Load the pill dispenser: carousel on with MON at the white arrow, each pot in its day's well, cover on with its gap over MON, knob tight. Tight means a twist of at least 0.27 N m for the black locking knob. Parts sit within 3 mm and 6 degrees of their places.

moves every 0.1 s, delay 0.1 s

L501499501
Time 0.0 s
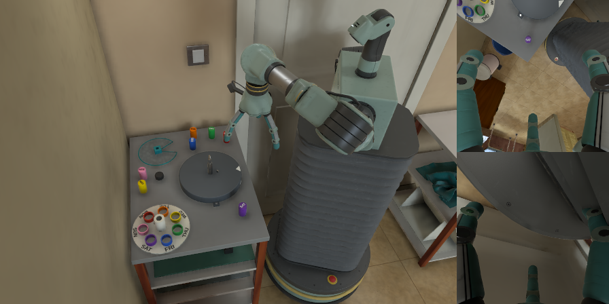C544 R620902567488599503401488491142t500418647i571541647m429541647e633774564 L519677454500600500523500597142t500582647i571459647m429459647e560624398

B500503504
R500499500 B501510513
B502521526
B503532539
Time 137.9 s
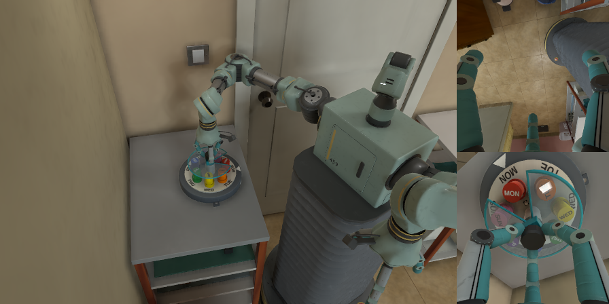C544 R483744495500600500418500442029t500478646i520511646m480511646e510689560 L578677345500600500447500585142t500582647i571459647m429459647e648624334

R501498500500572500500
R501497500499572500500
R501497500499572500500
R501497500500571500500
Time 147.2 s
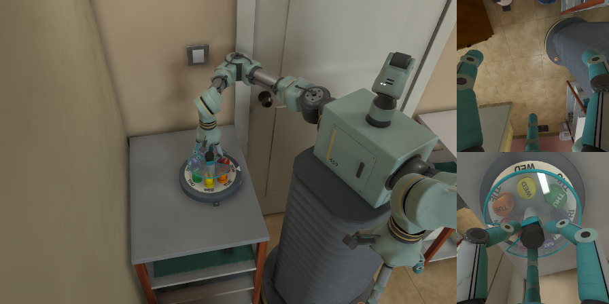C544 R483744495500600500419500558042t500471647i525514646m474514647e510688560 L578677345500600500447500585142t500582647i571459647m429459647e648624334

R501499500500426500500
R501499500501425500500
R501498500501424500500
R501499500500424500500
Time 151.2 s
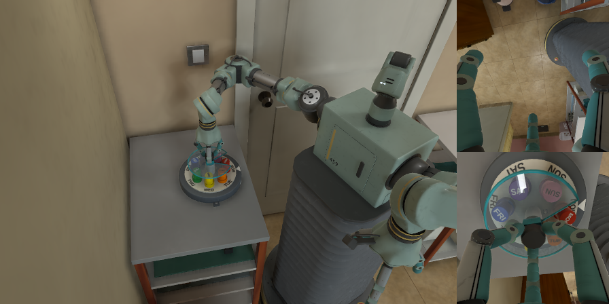C544 R483744495500600500583500445030t500478647i521511646m481511647e510691560 L578677345500600500447500585142t500582647i571459647m429459647e648624334

R502498500500576500500
R502498500500577500500
R502498499500577500500
R502498499500577500500
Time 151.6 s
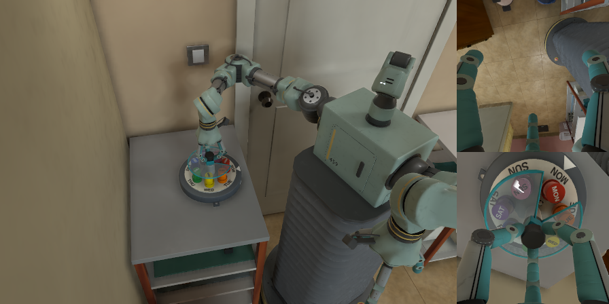C544 R483744495500600500516500401029t500478647i521511646m481512647e510690560 L578677345500600500447500585142t500582647i571459647m429459647e648624334

R502498499500576500500i481493491m516487490
R502498499499576500500
R502498499499576500500
R501498499500576500500
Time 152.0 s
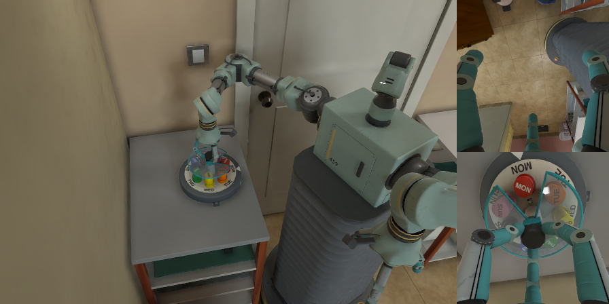C544 R483744495500600500439500421029t500478647i521511646m481511647e510689560 L578677345500600500447500585142t500582647i571459647m429459647e648624334

R501497499500577500500
R501497499500577500500
R501497499500577501500i480495491m514486491
R501497499500577501500i479497491m512484491
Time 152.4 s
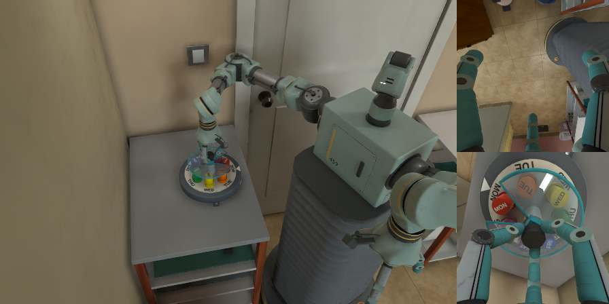C544 R483744495501600500400501491029t500478647i522508646m483514646e510688560 L578677345500600500447500585142t500582647i571459647m429459647e648624334

R501497499500576501500i477499491m510481491
R500497499499568501500i476501491m509479491
R500497500500557500500t501514493i477505492m508475491
R501497501500539500500t501514493i478510493m507472491
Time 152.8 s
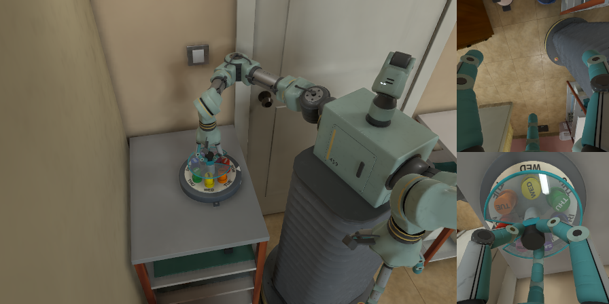C544 R483745495500600500422500563029t500478646i521502645m486520646e509688560 L578677345500600500447500585142t500582647i571459647m429459647e648624334

hold
hold
hold
hold
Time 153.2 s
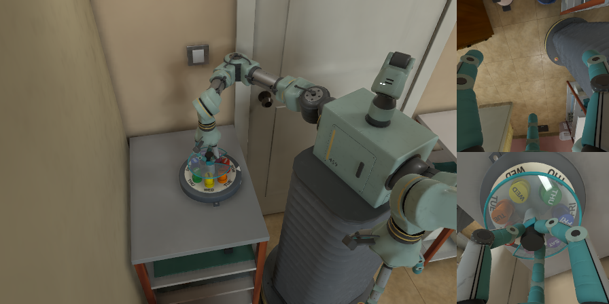C544 R482745494501600500440500580028t500479646i519500644m486522646e509688559 L578677345500600500447500585142t500582647i571459647m429459647e648624334

R503497503500502501500
hold
hold
Rt501510496i486506496m507478493
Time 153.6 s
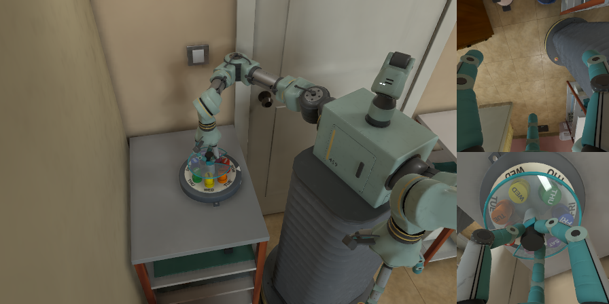C544 R482745494500600500440500580028t500479646i519500644m486522646e509688560 L578677345500600500447500585142t500582647i571459647m429459647e648624334

Rt500504499i496501499m503494499
Rt500499500i500501500m499500500
Rt500498500i501502500m497500500
Rt500497499i501504499m495500500
Rt500497499i501504499m495501500
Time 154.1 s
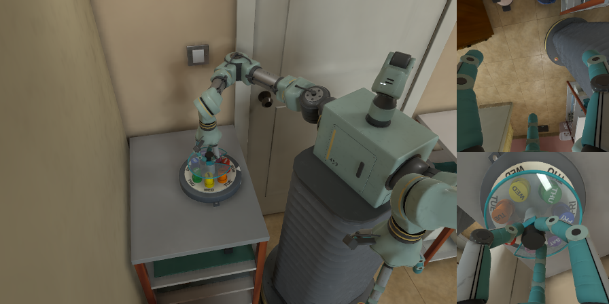C544 R483744495500600500441500581033t500477646i523499645m487523646e510687560 L578677345500600500447500585142t500582647i571459647m429459647e648624334

Rt500493500i506508501m491498501
Rt500495501i504514502m491495501
R501499500i502514502m493494501
Ri500508501m496496500
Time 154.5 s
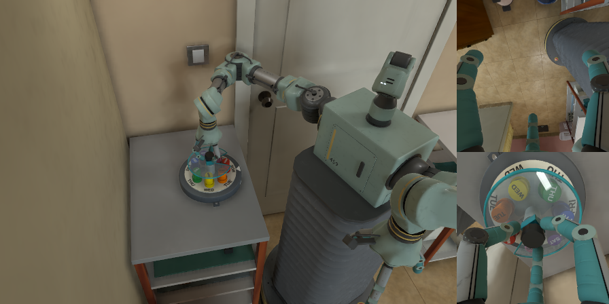C544 R483744495500600500441500581043t500470646i528508646m478521646e510687560 L578677345500600500447500585142t500582647i571459647m429459647e648624334

R501499500500498500500i498502500m499497500
R501499500500489500500
R501499500500477500500m500499500
R501499500500462500500
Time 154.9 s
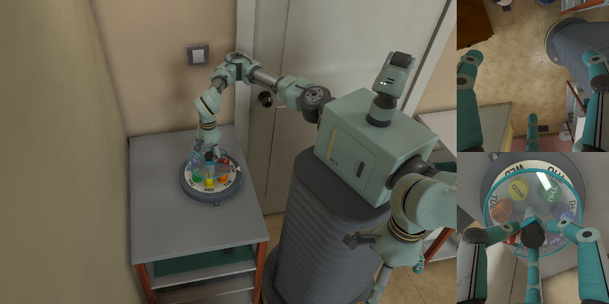C544 R483744495500600500439500579045t500470647i527515646m474516647e510687560 L578677345500600500447500585142t500582647i571459647m429459647e648624334

R501498500500450500500
R501498500500443500500m500499500
R502498500500440500500
R502499500500439500500
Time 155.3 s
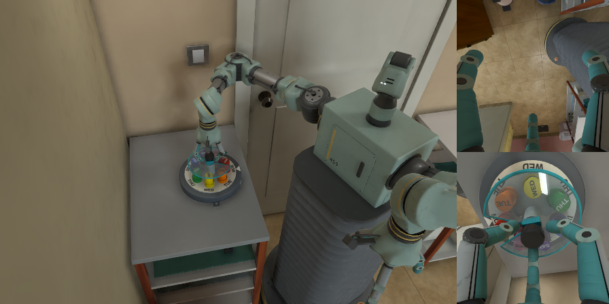C544 R483744495500600500410500544044t500470647i526515646m474515647e510688560 L578677345500600500447500585142t500582647i571459647m429459647e648624334

R501499500500438500500t500503500i497499500m502498500
R501499500500438500500t500505498i494497498m506496498
R501499500500439500500t500503500i498499500m503499500
R501499500500445500500t500509501i493496501m504498501
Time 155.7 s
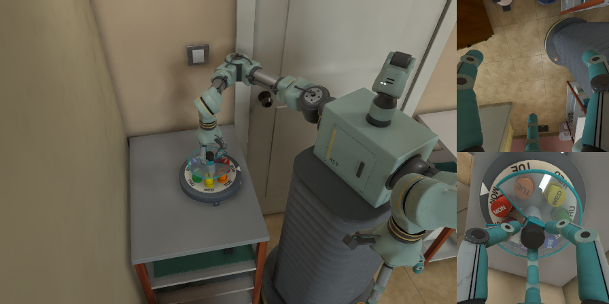C544 R483744495500600500402500479039t500472646i524514646m476513646e510689560 L578677345500600500447500585142t500582647i571459647m429459647e648624334

R501499500500457500500t500508501i494496501m503499501
R501498500500487500500t500499500i497498500m501499500
R500499500500518500500t500506497i496496497m508497497
R500499501500542500500t500514493i487490492m519492491
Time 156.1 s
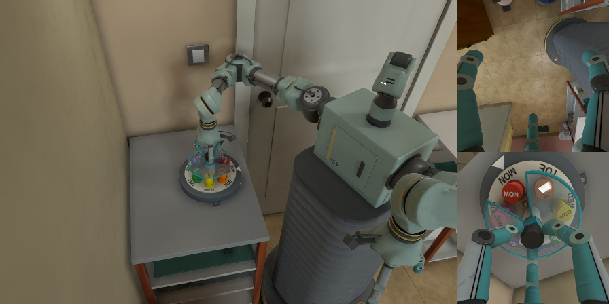C544 R483744495500600500424500435033t500476648i520513647m477512647e510689560 L578677345500600500447500585142t500582647i571459647m429459647e648624334

R501499501500550500500t500522490i477486486m526487486
R501498500500539500500t500522489i475488485m524485485
R502498499500523501500i473490485m520483486
Rt500521490i470493485m517480487
